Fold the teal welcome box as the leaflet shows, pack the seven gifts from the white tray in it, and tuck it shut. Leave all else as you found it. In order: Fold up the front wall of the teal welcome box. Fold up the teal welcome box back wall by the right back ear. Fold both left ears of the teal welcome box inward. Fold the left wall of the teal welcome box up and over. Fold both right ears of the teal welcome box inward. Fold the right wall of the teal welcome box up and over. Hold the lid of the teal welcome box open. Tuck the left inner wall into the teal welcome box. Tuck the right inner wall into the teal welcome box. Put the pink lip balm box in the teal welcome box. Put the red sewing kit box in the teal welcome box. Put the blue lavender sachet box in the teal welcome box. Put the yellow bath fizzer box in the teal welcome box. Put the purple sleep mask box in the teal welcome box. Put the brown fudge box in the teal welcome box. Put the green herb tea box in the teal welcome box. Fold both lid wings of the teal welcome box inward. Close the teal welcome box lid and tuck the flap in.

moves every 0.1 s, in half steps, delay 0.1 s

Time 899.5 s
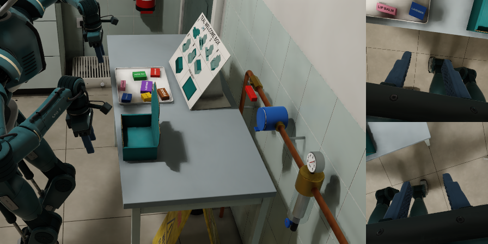C537 R444733524522598501506500400050e399691455 L436733658520598501506500400050e383691717

B497527481
B497522485
B498517489
B499510493
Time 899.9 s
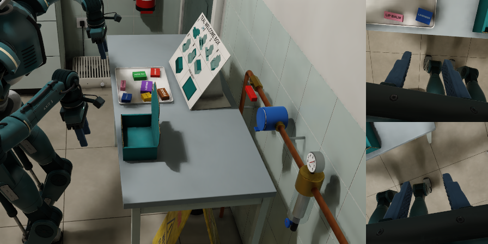C537 R438733530522598500501500400050e390691465 L438733665520598500501500400050e389691728

hold
hold
hold
hold
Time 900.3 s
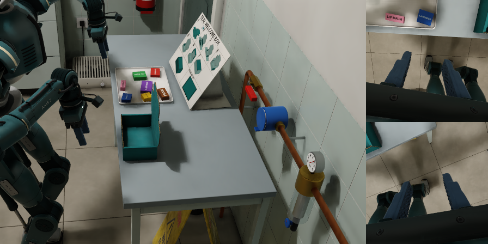C537 R438733531521598500500500400050e388691467 L439733666520598500500500400050e390691730

hold
hold
L510520510502476498503
L520540520504452496496
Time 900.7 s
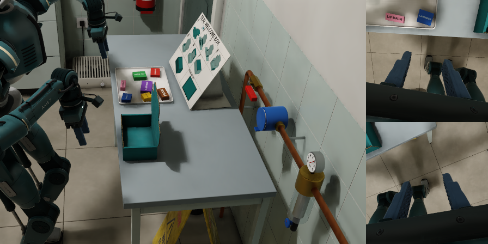C537 R438733531521598500500500400050e388691467 L439733666521598500502500400050e390691730

L524552526504440496500
L524554528504438496494
L524554526504436496500
L524554526506436496500
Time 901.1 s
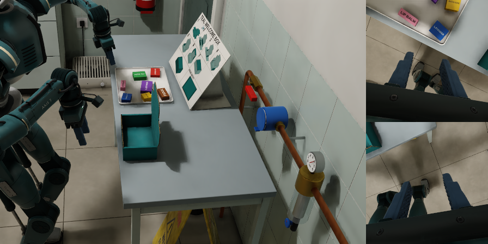C537 R438733531521598500500500400050e388691467 L444745672520597513546502411043e393695728

L524554526506436496500
L524554526506436494496
L522556526504436494500
L522556526504436496500
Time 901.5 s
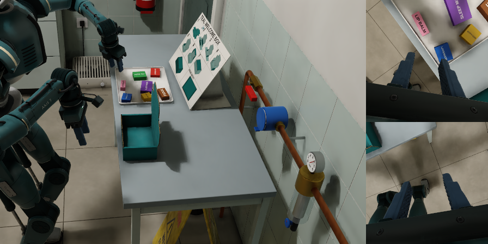C537 R438733531521598500500500400050e388691467 L450757678514596525582503443039e397702725

L522554526506436496500e522524482
L522554524506438496496
L522554524504438494500
L520552522504442494500
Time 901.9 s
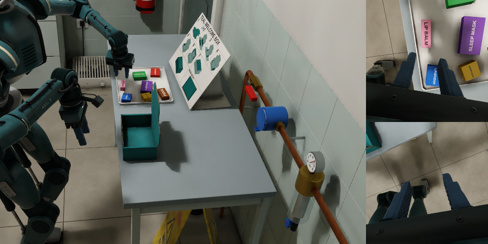C537 R438733531521598500500500400050e388691467 L454769683502594533599502488035e402708721

L512532514504464498500
L504510504502488500500
L500500500500498498500
hold
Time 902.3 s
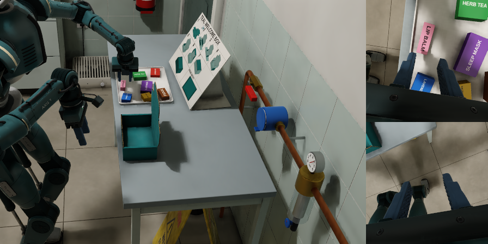C537 R438733531521598500500500400050e388691467 L456775686496594534599500511035e404713717

hold
L494514522500506500500
L488530542500510500500
L488538544500510500500
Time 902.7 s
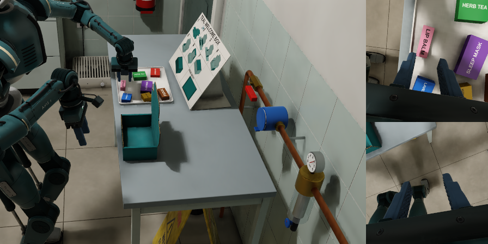C537 R438733531521598500500500400050e388691467 L456777689497594535600500508035e403712719

L490540532
L496538516500504500500
L498534504
L500520500
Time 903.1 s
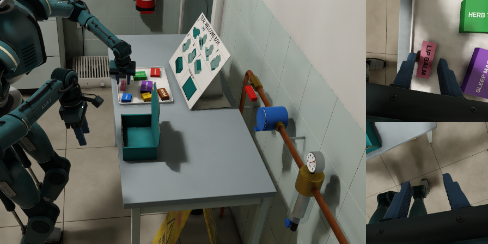C537 R438733531521598500500500400050e388691467 L454785695499594535600500503035e398712721

hold
hold
L500500498500500500486
hold
L500500500
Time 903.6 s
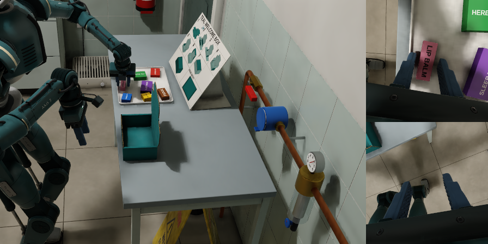C537 R438733531521598500500500400050e388691467 L454787695499594535600500503034e399713720

hold
L500500500498500500494
hold
L500500500500500500500
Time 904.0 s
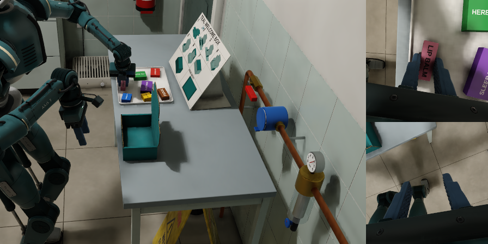C537 R438733531521598500500500400050e388691467 L454787695499594534600500503021e398713720

hold
hold
L500460500
L502422496
L506414480500510500500e510470508
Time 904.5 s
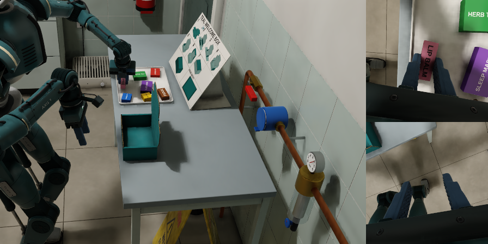C537 R438733531521598500500500400050e388691467 L454781695499594534600500503021e398712721

L510428454500522500500e524482496
L514452420500536500500e540502478
L520476392500546502500
L524490382502550500500
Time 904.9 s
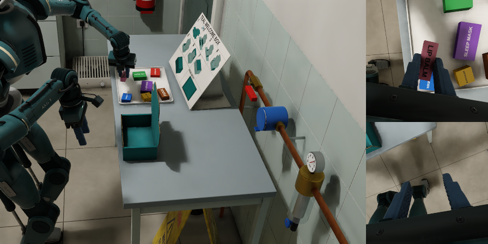C537 R438733531521598500500500400050e388691467 L456768681506594533599500483021e402709720

L526494380500548500500
L528494380498546500500
L530498380498546500500e562516430
L532500382500548498500e560510426
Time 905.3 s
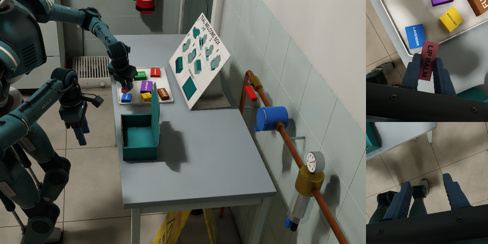C537 R438733531521598500500500400050e388691467 L462767655517594529586500449021e416715707

L532502382500548498500e556506422
L532502380498546500500
L534502380498544500500
L534504380500542500500
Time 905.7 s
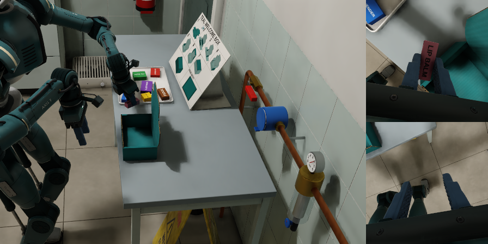C537 R438733531521598500500500400050e388691467 L470767629526594522563500422021e429717690

L534504380500542498500
L534504380498544500500e530490410
L532504382498544500500e524486412
L528504392498542500500e516488420
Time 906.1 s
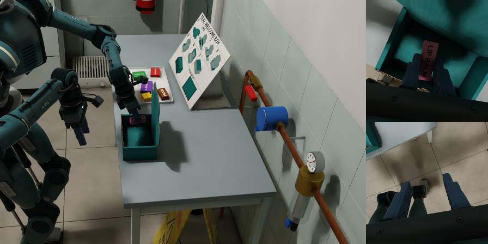C537 R438733531521598500500500400050e388691467 L477768603532594513535501406021e436716670

L524504408498540498500e510490432
L518502436498524498500e506492450
L512502462
L506500484
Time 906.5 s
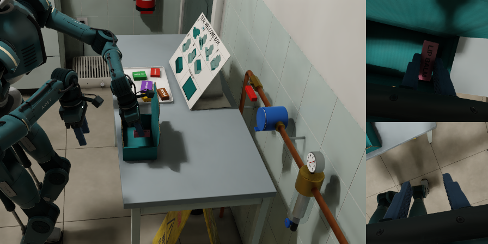C537 R438733531521598500500500400050e388691467 L481769585534594505513500401021e439714654

L502500494
L500500500500500500500
hold
L500506502
L500530502
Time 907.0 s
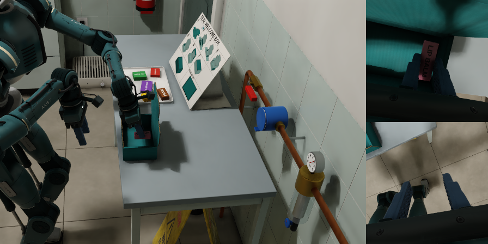C537 R438733531521598500500500400050e388691467 L482769584534594504513500401021e439714652

L500556500
L500570498
L500568498500502500500
L498552500
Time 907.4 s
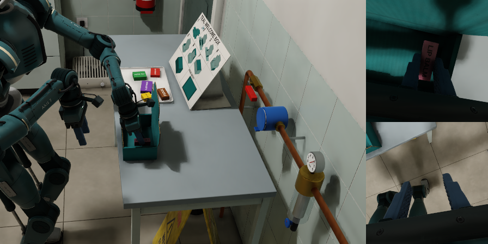C537 R438733531521598500500500400050e388691467 L482779584534594505513500401021e436719651

L498532500500500500514
L500516500500500500503
L500506500500500500503
hold
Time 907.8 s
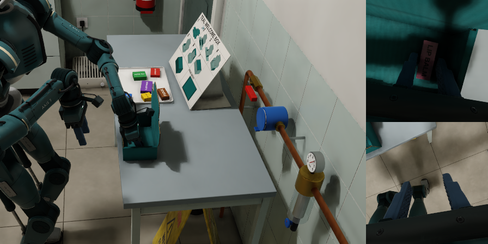C537 R438733531521598500500500400050e388691467 L482787584534594505512501401030e434722649

hold
hold
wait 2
L500458500e512478510
L500418502500500500504e520462520
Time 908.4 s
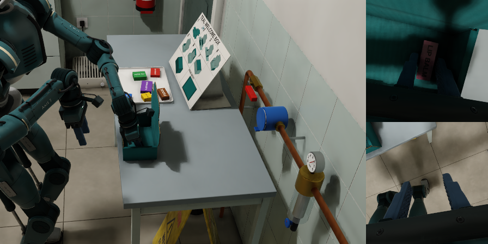C537 R438733531521598500500500400050e388691467 L482787584534594505512501401029e434722649

L498406516500496500500e520462530
L490418536500490500500e516470542
L482450574500480500500e504486570
L472480608500472500507e490502594
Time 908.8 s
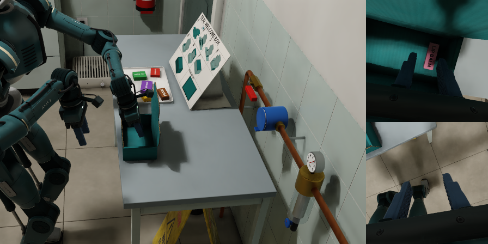C537 R438733531521598500500500400050e388691467 L480768589534594506517500401033e439715656

L468496626500468502500e480510604
L466500626500466502505e472508602
L466500626502466500500e464504600
L466500626502466500505e458500598
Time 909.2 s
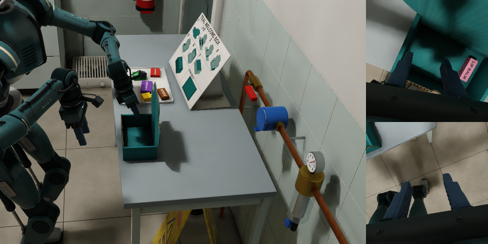C537 R438733531521598500500500400050e388691467 L473766616532594513540499408045e435716677

L468502626500466502500e452496596
L474502628500464502505e446490592
L482504628502464502500e444484584
L492506628502464500500e444482574
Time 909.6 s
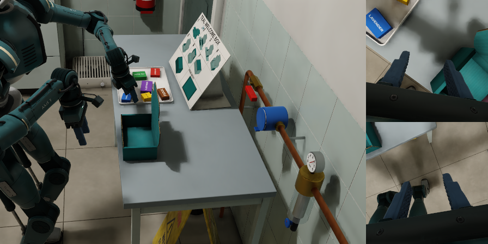C537 R438733531521598500500500400050e388691467 L467766643527594521562499422055e424715698

L504510626500462500500e446480564
L516512626500458500500
L528514624502456502500
L536516618502456502500
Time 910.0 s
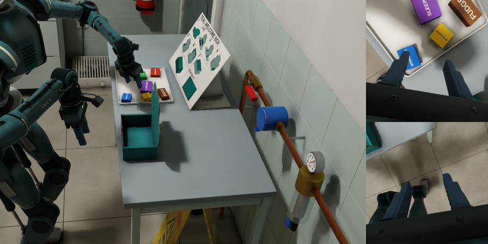C537 R438733531522598500500500400050e388691467 L469769671519594528583500444055e413710713

L546516614500458500500
L550518612500458498500
L552520612502458500500e514496492
L554520608502458500500e524496484
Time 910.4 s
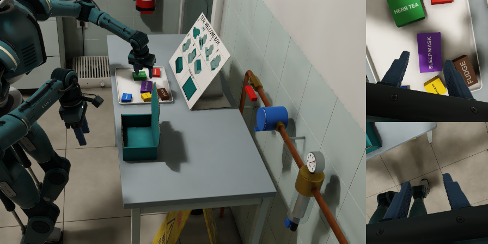C537 R438733531521598500500500400050e388691467 L479772696509594533596500473055e410709716

L550516596500460498500
L542514582500462498500
L530508558502476500500
L520504534
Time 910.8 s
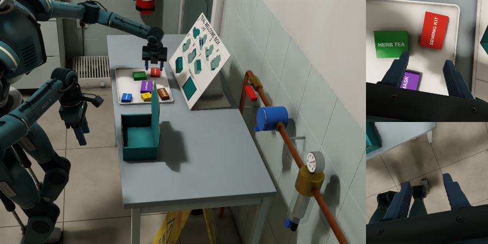C537 R438733531521598500500500400050e388691467 L488776716499594534600500503055e416709711

L512502516
hold
hold
hold
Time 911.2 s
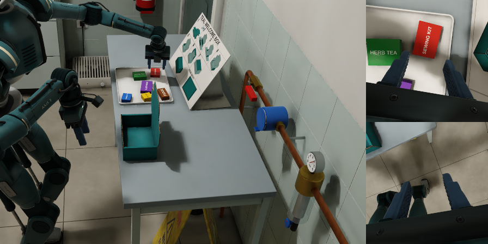C537 R438733531521598500500500400050e388691467 L490776719498594534600500504055e418709708

L498514522500502500505
L496530544500504500503
L494540542500504500500
L496542528500504498500
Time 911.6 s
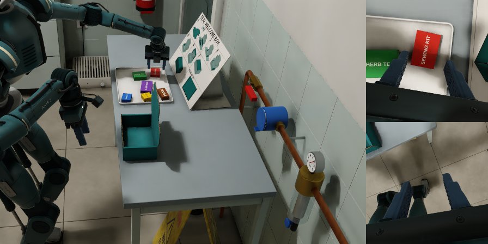C537 R438733531521598500500500400050e388691467 L490780725499594534600500502058e418710709

L498538514
L500534506
L500522500
hold
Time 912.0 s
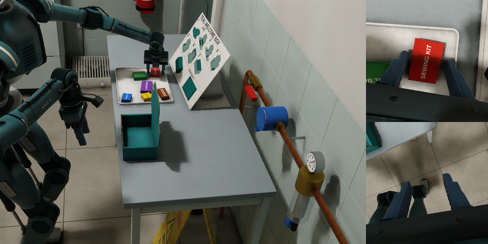C537 R438733531521598500500500400050e388691467 L489789728500594534600500500058e418714707

hold
L500500502500500500486
hold
hold
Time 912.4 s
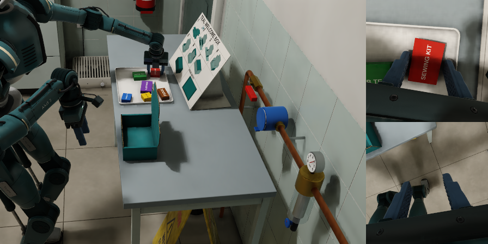C537 R438733531521598500500500400050e388691467 L489789728500594534600500500049e418714706

hold
L500498498500500500494
hold
hold
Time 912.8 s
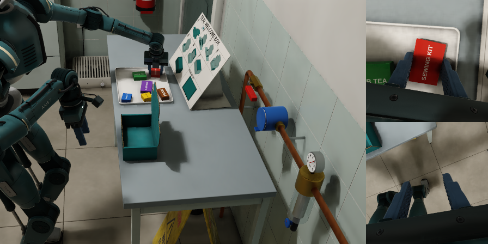C537 R438733531521598500500500400050e388691467 L489789728500594534600500500044e418714706

hold
L500462502
L500424498
L494414482500508500500e484462536
L486428458500516502500e476466534
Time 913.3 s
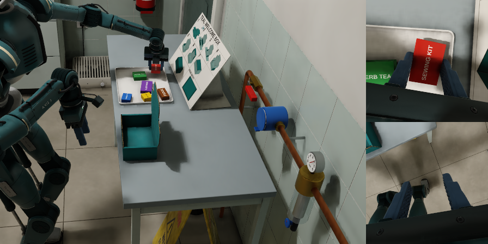C537 R438733531521598500500500400050e388691467 L489781728501594534600499500043e416711710

L478456428500528502500e470482530
L470482402498538500500e472494524
L466494388498542502500
L466496386500542502500
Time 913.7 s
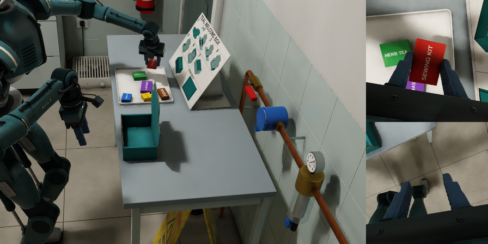C537 R438733531521598500500500400050e388691467 L485770713507594534598499480043e410706716

L464496386500544502500
L466496386498544500500
L466496386498544500500e508506492
L466494386498544500500e518504486
